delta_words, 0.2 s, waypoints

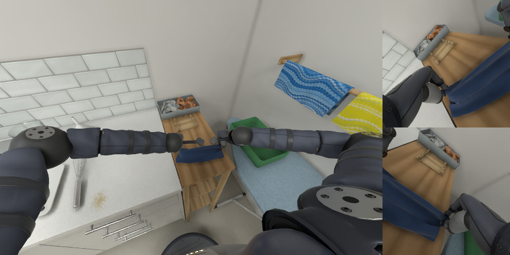R 153 570 422, 0 100 0, -20 0 98, 0, tips 15 36 125, 17 49 125, 6 45 63, -10 43 56, -22 42 51. L -57 569 395, 1 100 0, 6 0 -100, 0, tips 4 -51 119, 19 -37 120, 6 -45 63, -10 -43 56, -22 -42 51. Base. Head -20 46. Camera 1511, 0 72 70, 100 0 0

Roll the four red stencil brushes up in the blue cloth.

R up 6 away 1 tipaway 0t504536482i507467479m500500501r500500500l501499500 L up 6 tipaway 0 open 1t514476488i504520486m500501500r500500500l501501500 B500500501
